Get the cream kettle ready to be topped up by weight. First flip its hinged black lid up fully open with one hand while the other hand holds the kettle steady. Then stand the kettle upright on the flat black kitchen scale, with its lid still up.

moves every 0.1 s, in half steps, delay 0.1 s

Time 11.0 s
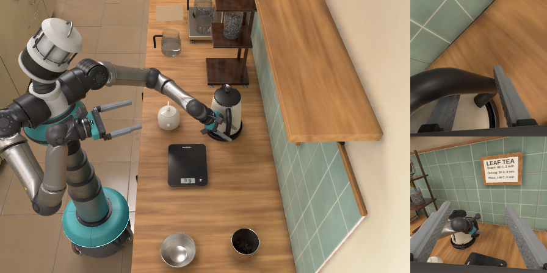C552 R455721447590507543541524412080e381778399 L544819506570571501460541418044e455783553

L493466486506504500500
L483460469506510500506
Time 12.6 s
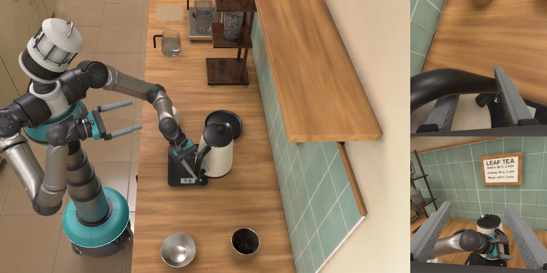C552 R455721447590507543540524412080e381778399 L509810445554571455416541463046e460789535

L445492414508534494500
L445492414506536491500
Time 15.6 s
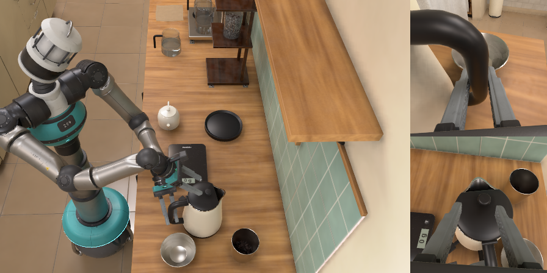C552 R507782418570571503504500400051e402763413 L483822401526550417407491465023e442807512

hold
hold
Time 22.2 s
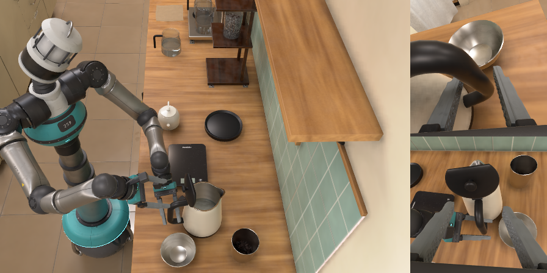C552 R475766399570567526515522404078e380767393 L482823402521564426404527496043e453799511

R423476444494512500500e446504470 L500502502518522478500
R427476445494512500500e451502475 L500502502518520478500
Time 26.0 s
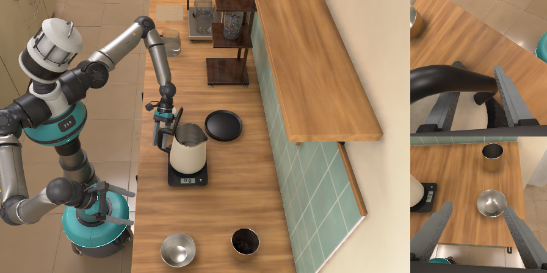C552 R454760384571569514504516401078e365766385 L465816484485571431428540557046e449731573

hold
L502494500497500489500
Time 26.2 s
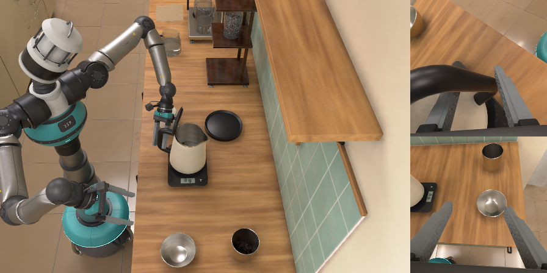C552 R454760384571569514504516401078e365766385 L465816484485571431428540557046e449731573

L502496500495500488500
L502500499495500486500
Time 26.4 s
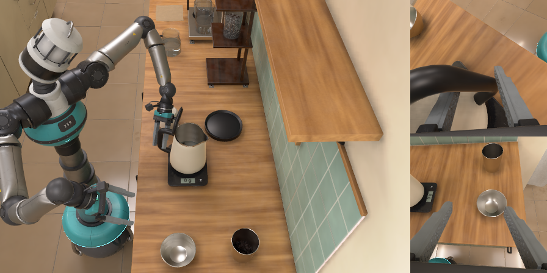C552 R454760384571569514504516401078e365766385 L465816484485570430428541557046e449731573

L502504499494500484500
L502506500494500484500
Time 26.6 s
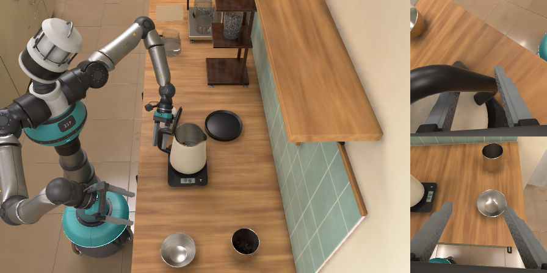C552 R454760384571569514504516401078e365766385 L465817484487569429429544556046e448733574

L500504500495500488500
L502500500
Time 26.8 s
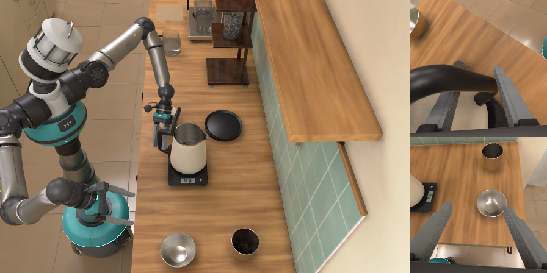C552 R454760384571569514504516401078e365766385 L465818484488568428430545555046e448733574

L502500500
hold
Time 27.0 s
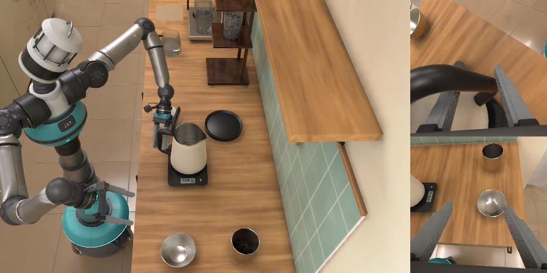C552 R454760384571569514504516401078e365766385 L465818484488568427430546554046e448734574

hold
L500494502499500498500
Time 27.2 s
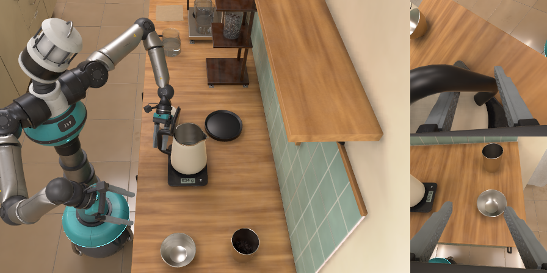C552 R454760384571569514504516401078e365766385 L465818484488568427430546554046e448734574

hold
hold
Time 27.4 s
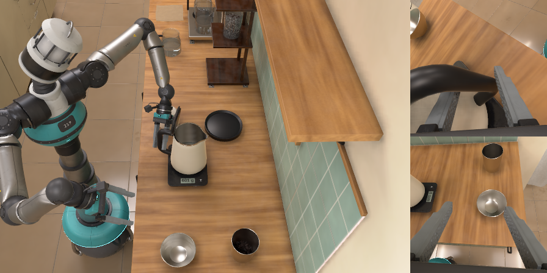C552 R454760384571569514504516401078e365766385 L465818484487567427429545554046e448734574

hold
L502498500502498492510
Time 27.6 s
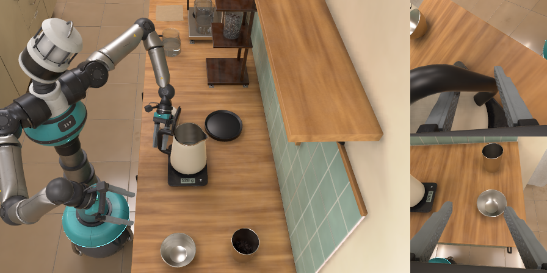C552 R454760384571569514504516401078e365766385 L465818484487567427429545554046e448734574

L502506499503494497517
L502506500503490503500
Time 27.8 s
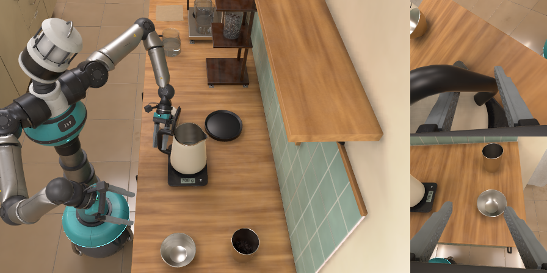C552 R454760384571569514504516401078e365766385 L465818483489568427429545554051e448734574

L500504502501488511500
L500498506501488513500
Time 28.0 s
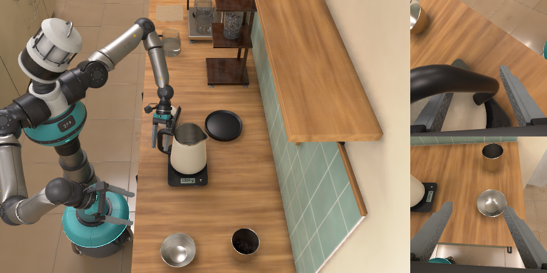C552 R454760384571569514504516401078e365766385 L465819483490568428425543551063e449734574

L500492510501488511500
L501482519503486513500
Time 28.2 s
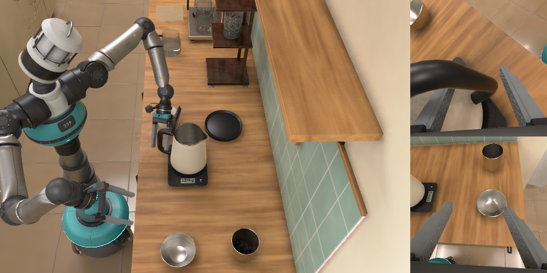C552 R454760384571569514504516401078e365766385 L465818485490568428420538547063e448733574

L503474528502484517500
L505464538502486515500
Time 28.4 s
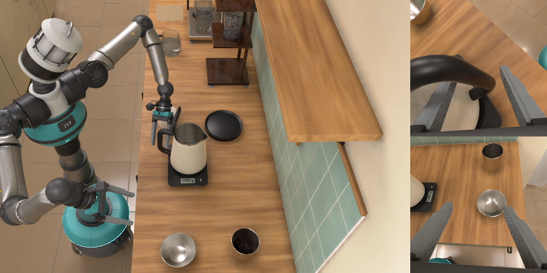C552 R454760384571569514504516401078e365766385 L465815487490568428416532543063e445730575

L504458549501490511504
L504454559
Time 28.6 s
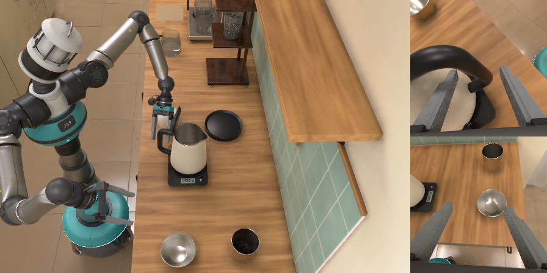C552 R454760384571569514504516401078e365767385 L466812491490569428413529540063e443727576

L503454569500498502505
L499458578
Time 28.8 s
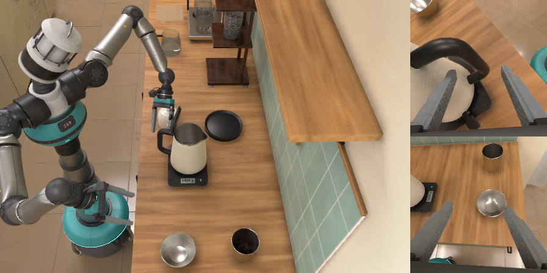C552 R454760384571569514504516401078e365766385 L466807498490568428412528539070e438723578

L496462583
L496466583
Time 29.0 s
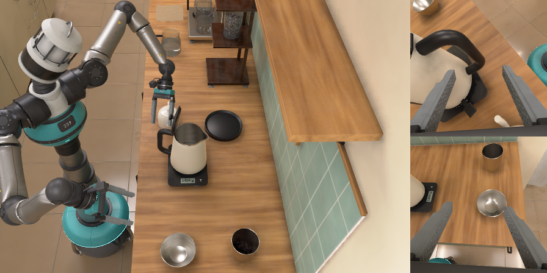C552 R454760384571569514504516401078e365766385 L466802507490568428412528538070e430719580

L495470577
L496476559
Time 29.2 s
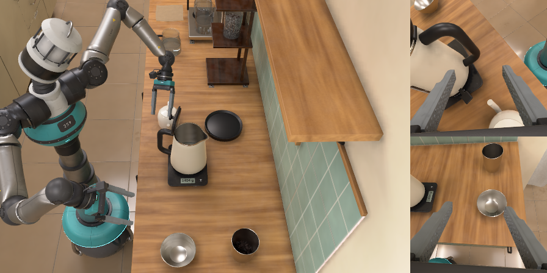C552 R454760384571569514504516401078e365766385 L466798518490568428412528538070e421716582

L497484538
L498494518
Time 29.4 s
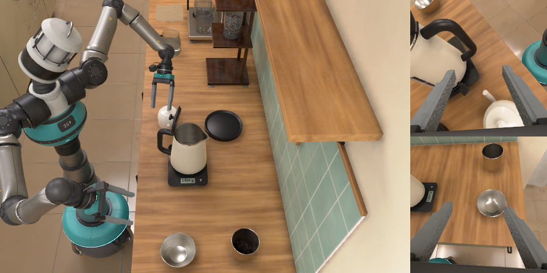C552 R454760384571569514504516401078e365766385 L466796521490568428412528539070e420716582

hold
hold
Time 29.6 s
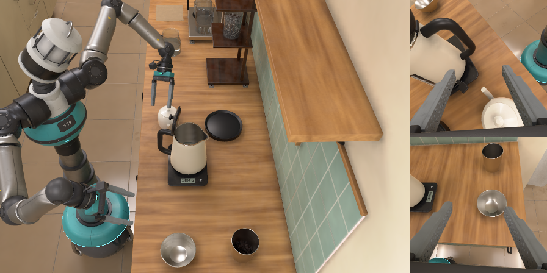C552 R454760384571569514504516401078e365766385 L465796523490568428412528539070e418715582

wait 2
L502500500
L502502500
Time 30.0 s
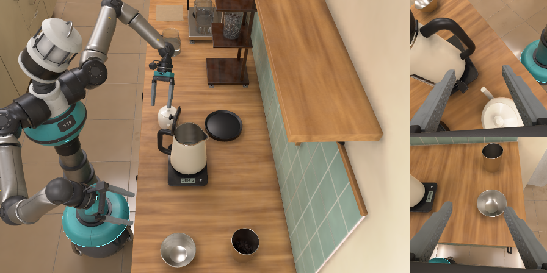C552 R454760384571569514504516401078e365766385 L465796523490568428412528539070e418715582

hold
hold
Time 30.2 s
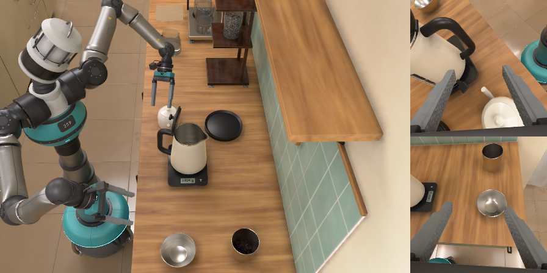C552 R454760384571569514504516401078e365766385 L466796523490568428412528539070e419715582

hold
hold
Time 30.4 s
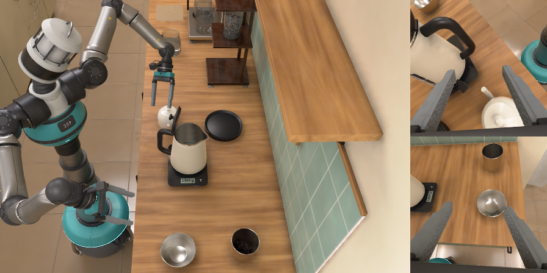C552 R454760384571569514504516401078e365766385 L466796523490568428412528539070e419715582

hold
hold
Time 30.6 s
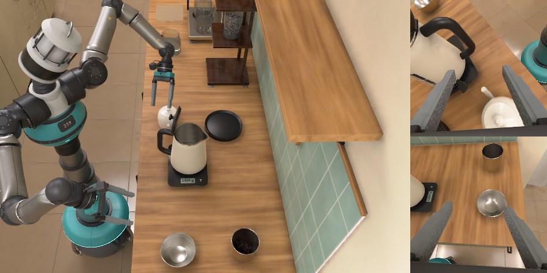C552 R454760384571569514504516401078e365766385 L466796523490568428412528539070e419715582

hold
hold
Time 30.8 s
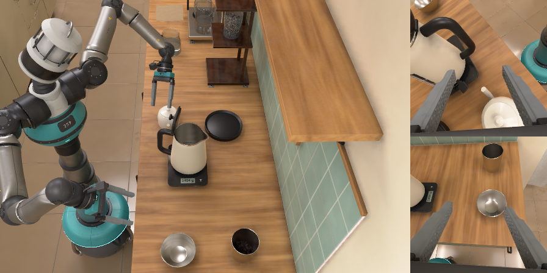C552 R454760384571569514504516401078e365766385 L466796523490568428412528539070e419715582

hold
hold
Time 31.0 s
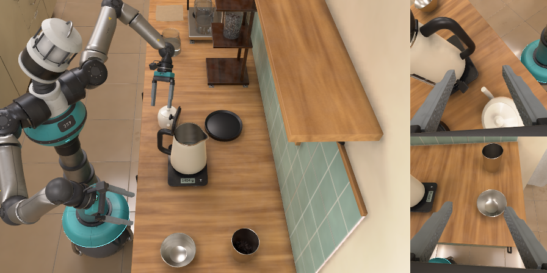C552 R454760384571569514504516401078e365766385 L466796523490568428412528539070e419715582

done
